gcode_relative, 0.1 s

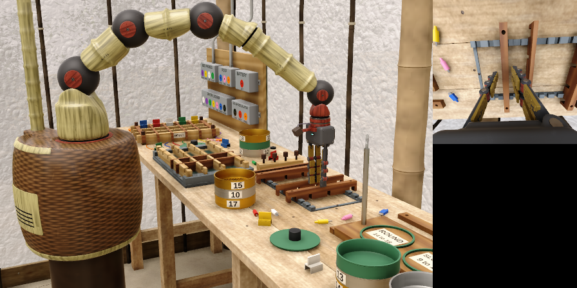R 550 -545 68, 0 0 -100, 39 92 0, 34. Base. Camera -814 -1468 605, 68 69 -25, 71 -71 -3

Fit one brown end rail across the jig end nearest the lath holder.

G91 G1 X-0.7 Y0.3 Z-6.5 A0.0 B0.0 C0.0 S10.0
